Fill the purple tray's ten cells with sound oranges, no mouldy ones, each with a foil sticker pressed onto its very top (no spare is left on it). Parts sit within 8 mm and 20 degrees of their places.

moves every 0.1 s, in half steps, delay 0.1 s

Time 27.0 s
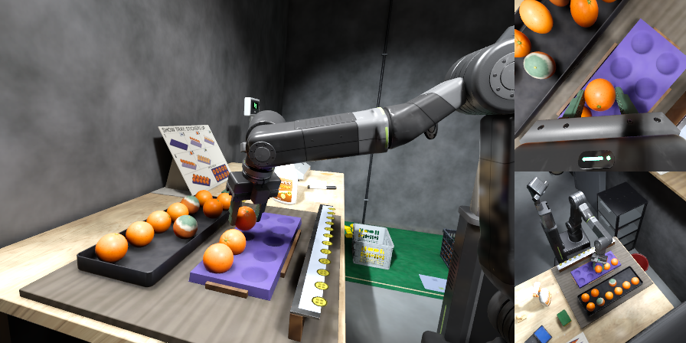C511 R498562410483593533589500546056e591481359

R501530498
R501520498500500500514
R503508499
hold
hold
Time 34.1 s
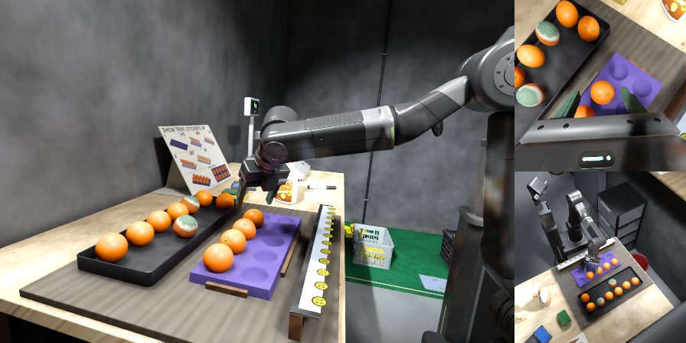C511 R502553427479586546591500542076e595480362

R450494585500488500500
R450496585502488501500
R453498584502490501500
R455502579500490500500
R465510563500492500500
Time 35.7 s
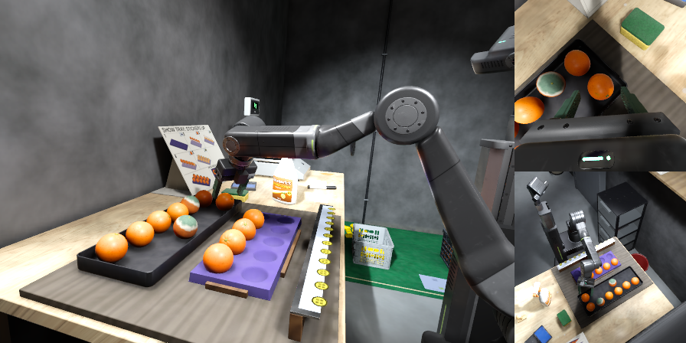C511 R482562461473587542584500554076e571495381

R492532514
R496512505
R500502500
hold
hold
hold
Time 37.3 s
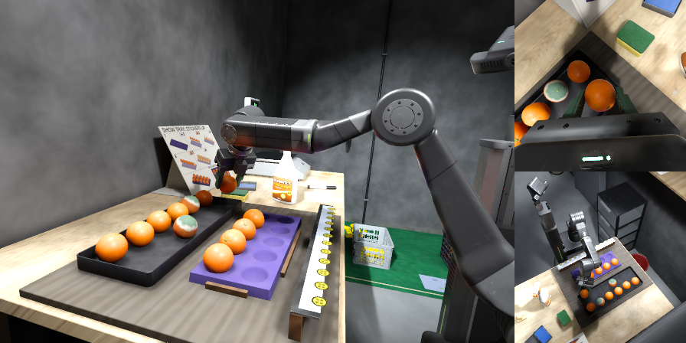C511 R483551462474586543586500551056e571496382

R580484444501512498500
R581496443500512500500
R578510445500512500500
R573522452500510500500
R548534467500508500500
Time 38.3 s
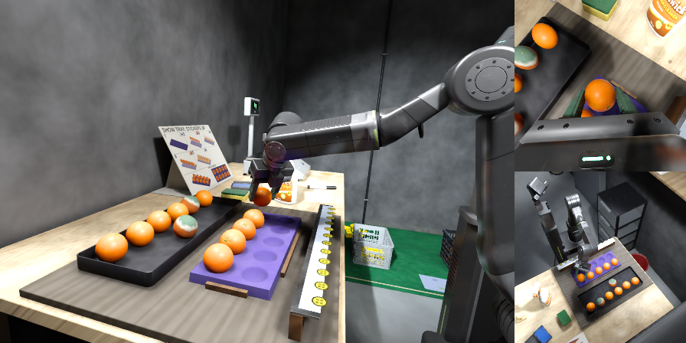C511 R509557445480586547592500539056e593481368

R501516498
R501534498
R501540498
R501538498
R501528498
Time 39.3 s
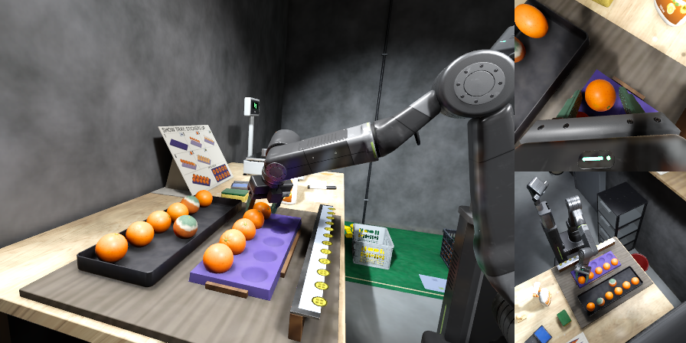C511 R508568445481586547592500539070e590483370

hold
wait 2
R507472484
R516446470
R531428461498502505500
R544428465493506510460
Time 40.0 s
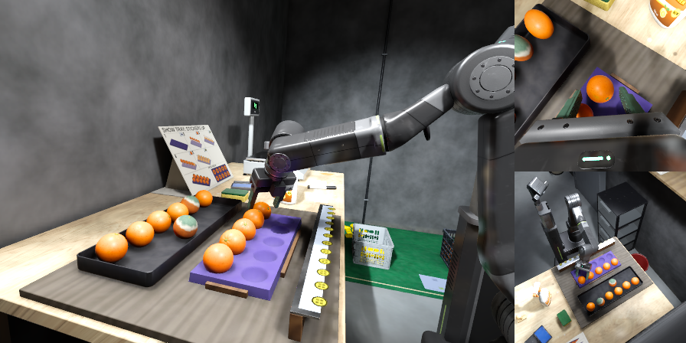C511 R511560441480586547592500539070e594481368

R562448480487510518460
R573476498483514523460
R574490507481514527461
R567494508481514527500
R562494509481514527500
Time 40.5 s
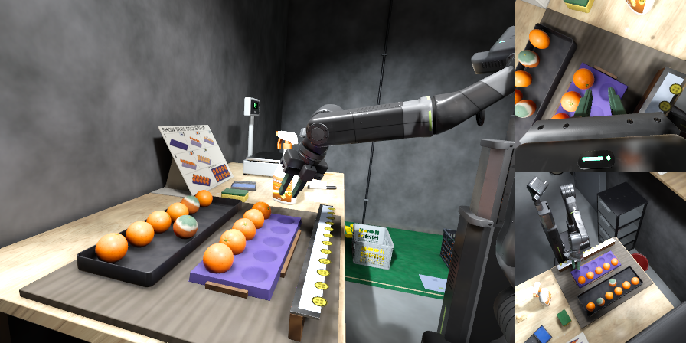C511 R528551439467587537593524527030e614475361

R559494510481514527500
R560494508481516527500
R560494508481516527500
R562494509481514527500
R561494510481514527500
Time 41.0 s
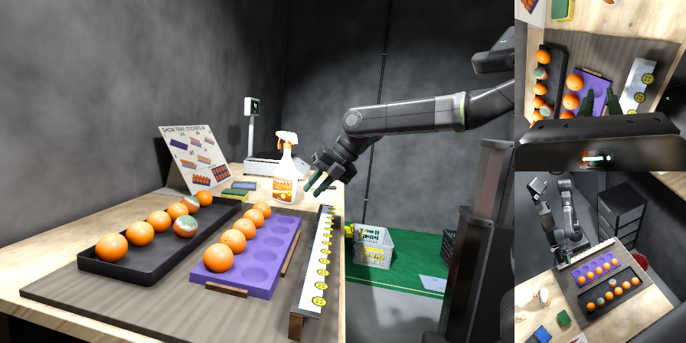C511 R544550442449582528586551507023e626474355

R563496511481514527500
R568498511482514525500
R570510515484514526500
R566528515484514526500
R542542508487510518500
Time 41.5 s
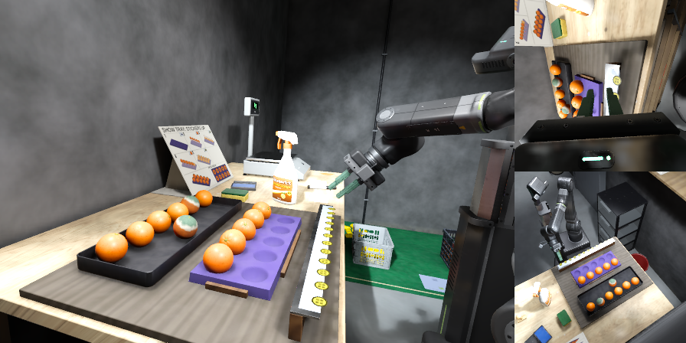C511 R562551446433571523570570487023e630474350

R516546503493506510500
R502530501
hold
hold
hold
hold
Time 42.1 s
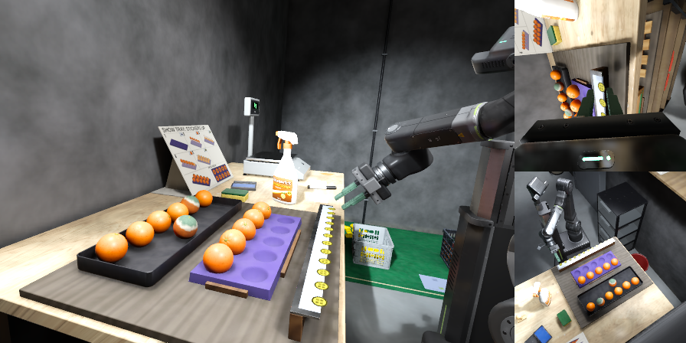C511 R566559447429567522564574481023e628474354

R492510498498500499500
R484520501
R483520503
R488512501
R494504499
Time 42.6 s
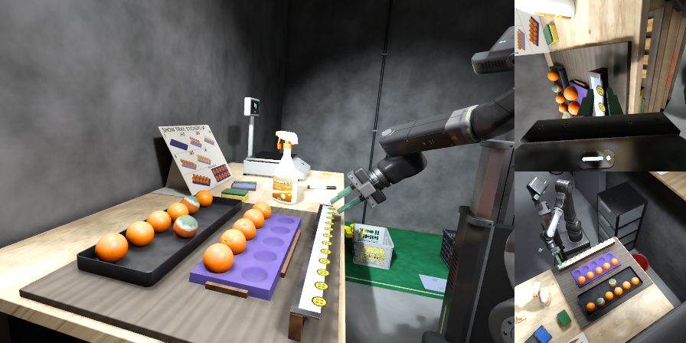C511 R563562448430568522564574480023e627474357

R496500498
R496494500
R494490499
R494486499
R491478500
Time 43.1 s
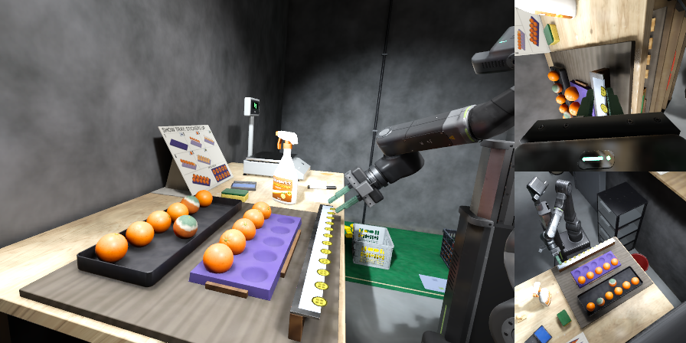C511 R561561448430568522565574480023e627474358

R492462498
R486446498499500497500
R460448495499500493500
R430460494498500490500
R411478492497500488500
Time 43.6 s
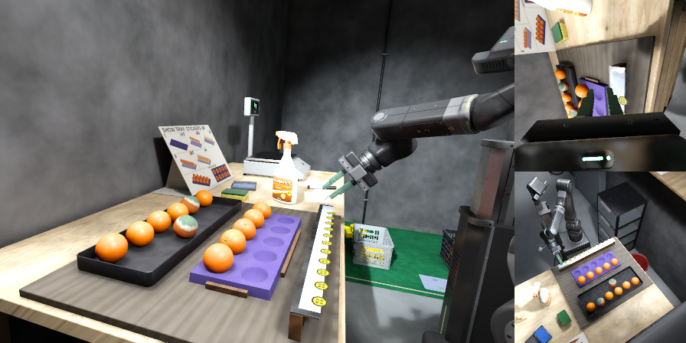C511 R555550448432570521567571479023e628474355

R406494494496500485493
R406500494496500485500
R407502492496500485500
R407502492496500485500
R407502492495500487500
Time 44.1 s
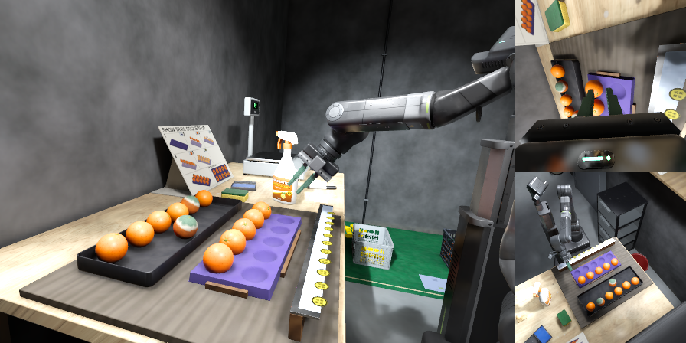C511 R529549447443580518577559476016e617475364

R407502492495500487500
R412504491496500489500
R431508493497500492500
R456514495499500493500
R480520495496500485500
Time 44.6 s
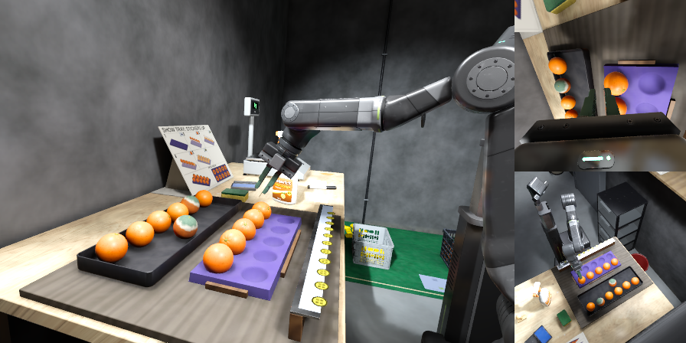C511 R506551446453587515583549474016e600480373

R499526493490500473500
R518528490489500466500
R527522488491498467500
R522510490494500480500
hold
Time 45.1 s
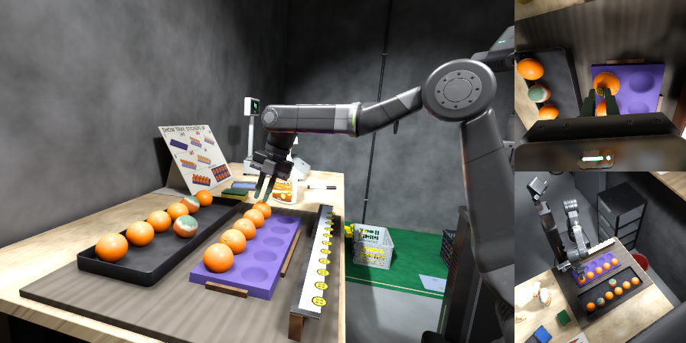C511 R508558444476597507593525472016e590484377

hold
hold
R504502495498498490500
R507504494494498480500
R506504496496500480500
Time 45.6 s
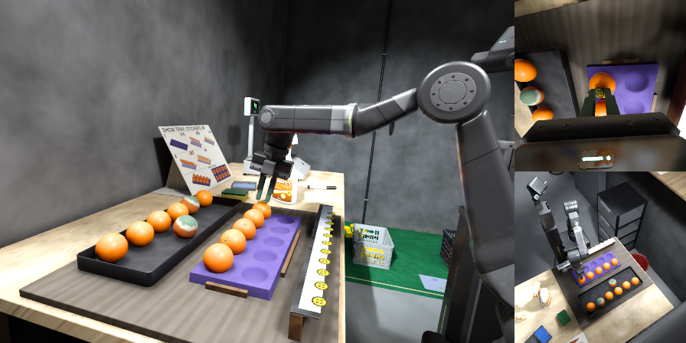C511 R509558444482598505594519471016e588485378

R506504496497500488500
R504506495
R501512498
hold
hold
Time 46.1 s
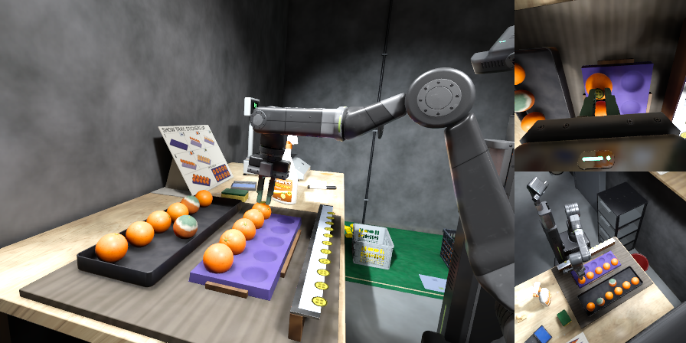C511 R510560444490599503595511471016e584488380

R503506497
R506506496500500500508
R506506496
hold
hold
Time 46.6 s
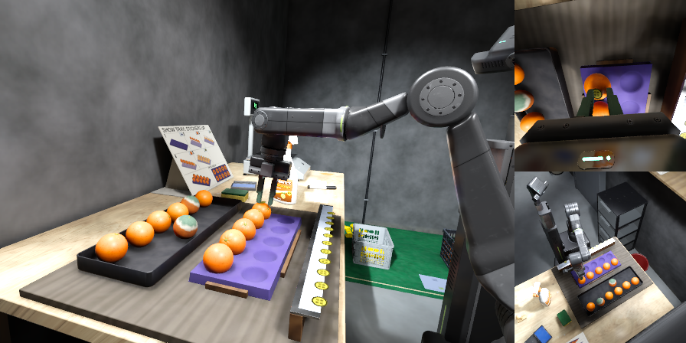C511 R511560443489599503595511471025e585487380

R502504496
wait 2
R502496496
R502488496
R504490495
R507498494
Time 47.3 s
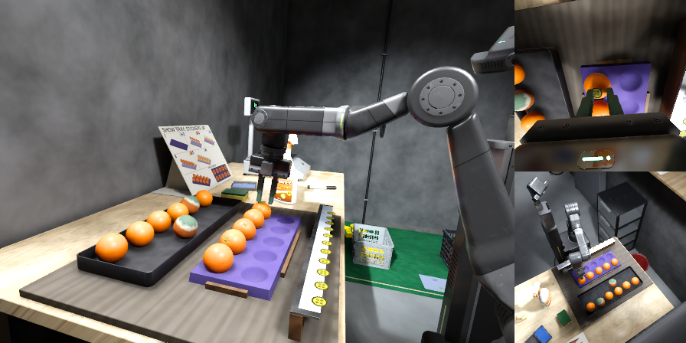C511 R511559443490599503595511471024e585487380

R506506496
R503508497
R503506499
hold
hold
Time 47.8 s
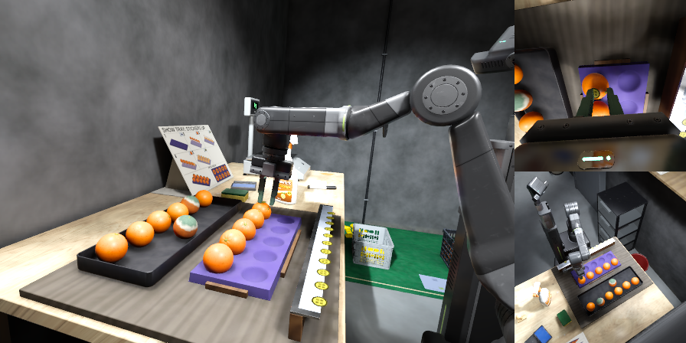C511 R512560443490599503595511471024e586487379

hold
R507474494500500500500
R519448491502500505500
R550446483506500516500
R579466472508500526500
R589482468509500533500
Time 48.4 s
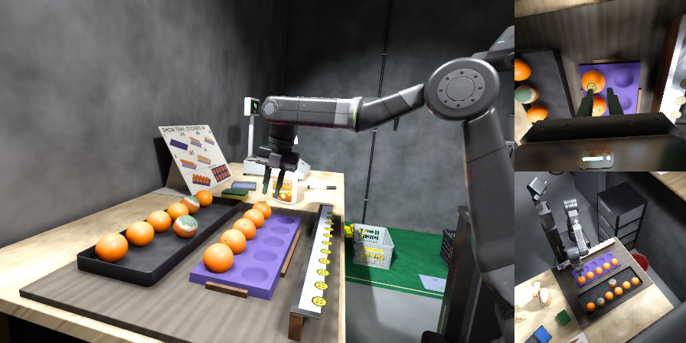C511 R517552441484599505594517471024e594482375

R586492471510500535500
R582496474512500536500
R581494473512500536500
R581494471511500534500
R583498472511500534500
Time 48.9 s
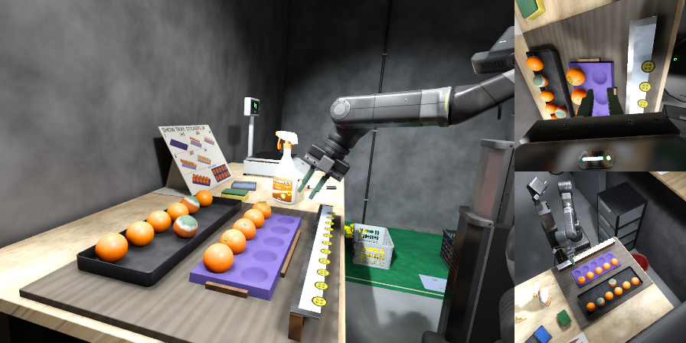C511 R540549434453587514583549475024e625474356

R584514470511500534500
R578530474510500531500
R549544485506500520500
R518546495504500511500
R501532498
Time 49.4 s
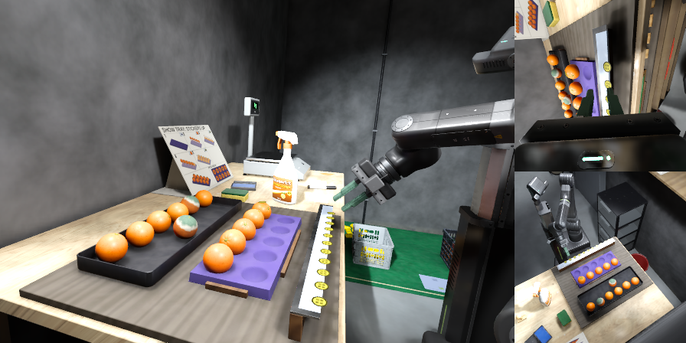C511 R560555428430568522565573480024e639475339

hold
R501500498500500500500
hold
hold
hold
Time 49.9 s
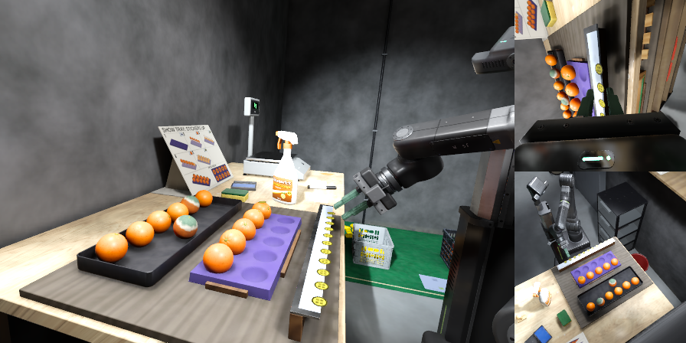C511 R560559428429567522564574481024e637475340

hold
R499500497
hold
R498500499
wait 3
R494508499
R487516500
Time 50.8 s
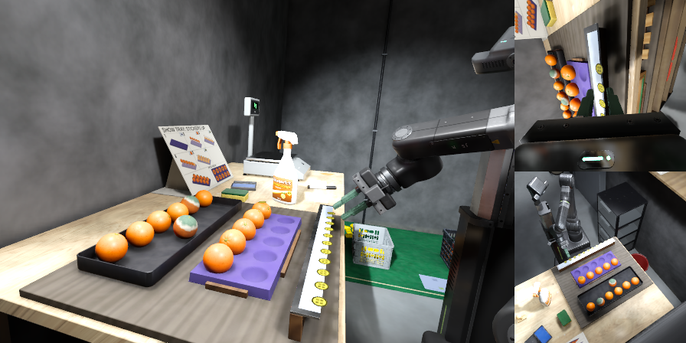C511 R560559428429567522564574481024e637475340

R484516501498500499500
R487510500
R491506500
R496502500
R496496500
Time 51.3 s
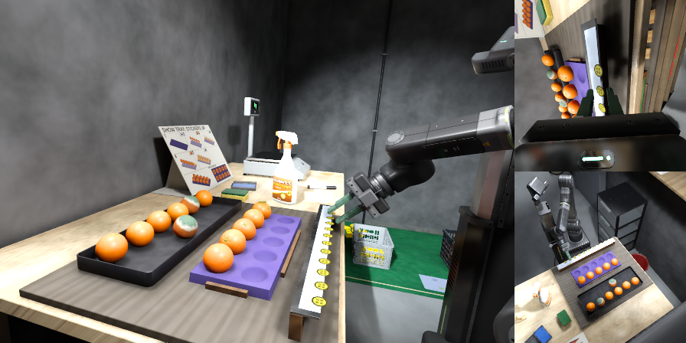C511 R556563428429567521564574480024e635475344

R494490499
R494484499
R493478501
R491462500
R486448498499500497500
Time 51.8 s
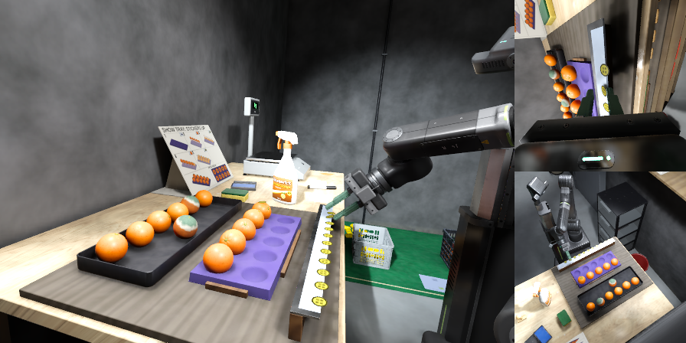C511 R555560429429567522564574480024e635475344

R462450496499500493500
R433460498498500490500
R413478498497500488500
R407494497496500485492
R405500496496500485500
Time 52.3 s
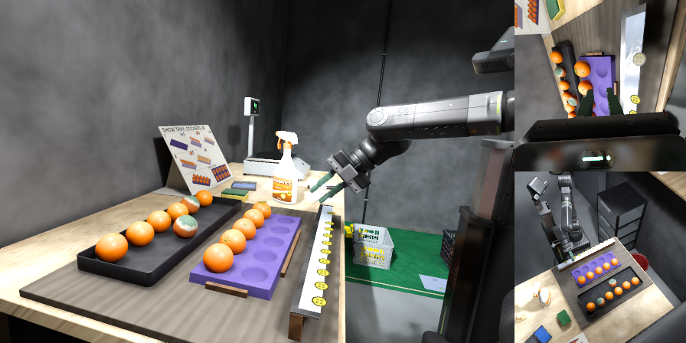C511 R541549429435573520570568479024e634474348

R405502496494500484500
R408502495494500484500
R408502495495500487500
R409502496497500488500
R413504498496500489500
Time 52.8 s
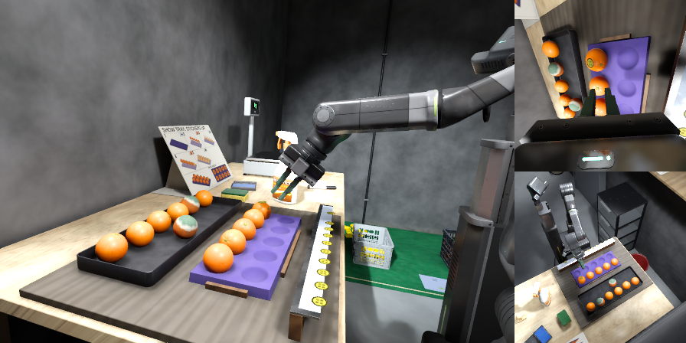C511 R515549428447583516579556475016e615475361

R431508497497500492500
R455514497498500495500
R481520493496500485500
R501526494493500473500
R518528490489500466500
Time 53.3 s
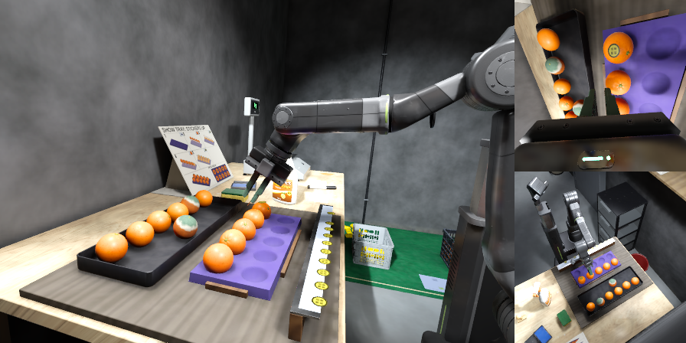C511 R499553428457589513585545474016e598479367

R527524488488500468500
R521512492494500480500
hold
hold
hold
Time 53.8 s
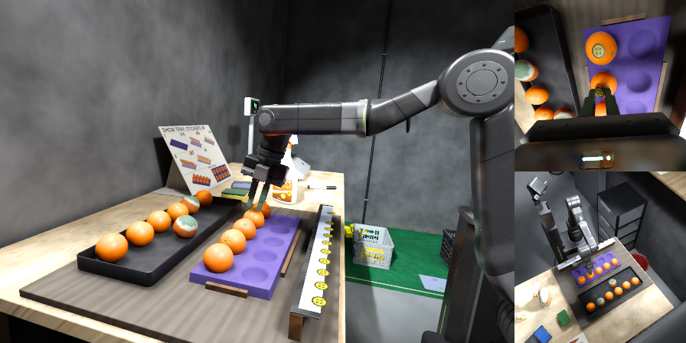C511 R503558426477597507593524471016e591482370

hold
R505500498496500489500
R509502500494498480500
R507506499496498480500
R505506498497500488500
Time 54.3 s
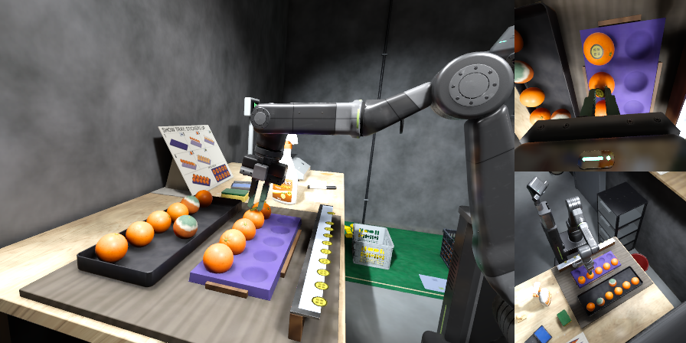C511 R504558426484599505594516471016e588484371

R505508498
R503510499
hold
R502506496
R504506495
